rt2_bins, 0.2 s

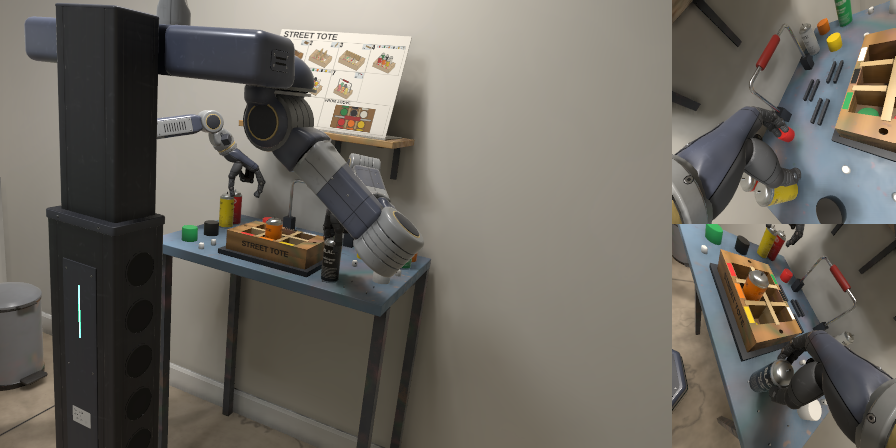R 379 -213 96, 0 0 -100, 76 65 0, 41, tips 15 17 125, 24 73 126, 6 73 125, -10 40 66, -22 39 59. L 550 179 134, 0 0 -100, -77 64 0, 60, tips 15 -9 124, 24 -84 125, 7 -84 125, -10 -40 66, -22 -39 60. Base. Camera -727 -706 460, 88 39 -25, 43 -90 11

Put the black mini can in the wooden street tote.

0 128 128 128 128 128 128 187 128 134 127 128 127 127 128 128 127 128 128 128 128 129 127 128 128 128 128 128 128 95 128 128 128 128 128 128 128 128 128 128 128 128 128 128 128 128 128 128
